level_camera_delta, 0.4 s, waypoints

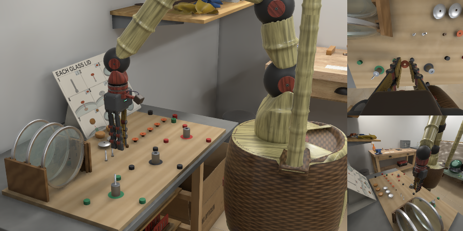R -172 645 1398, 0 100 1, 47 -1 88, 23. Base. Camera 772, 0 37 93, 100 -1 0

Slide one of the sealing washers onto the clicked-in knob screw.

R499503359499500500494 B500500500
